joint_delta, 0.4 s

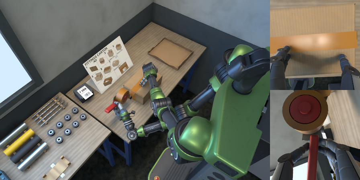R joints -49 22 51 -122 -88 -55, 618 58 187, 93 -32 -16, -8 25 -97, 16, tips 0 -20 145, 12 16 145, -12 12 144. L joints -44 49 38 29 -57 110, 583 -303 131, 22 -1 -97, -17 -99 -3, 126, tips 0 75 146, 12 -74 147, -12 -74 146. Torso joints 667. Base. Camera 100 555 1368, 34 -47 -82, -81 -59 1

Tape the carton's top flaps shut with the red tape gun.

R499524426476486510485t500525488i500481492m500480490 L500515451513531478500t500500500i500501500m500500500 B500500500
